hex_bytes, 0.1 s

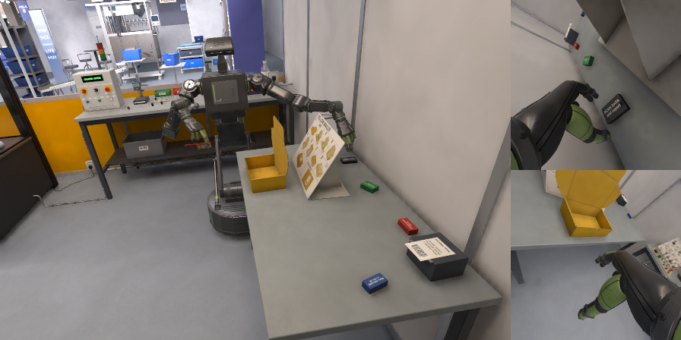R -348 582 1459, -1 100 1, 77 1 -64, 96, tips 15 -12 123, 24 106 124, 6 106 126, -10 40 66, -21 39 60. L 449 663 1448, 32 95 0, -1 1 100, 71, tips 15 -4 124, 23 -89 126, 6 -90 125, -10 -40 66, -22 -39 59. Base. Camera 1530, -4 47 88, 100 8 0

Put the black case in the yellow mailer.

8008008008008008000008008008008008008008008008008008008008008008007F87E780880080080042F800800800800800800800800800800800800800800800800800800
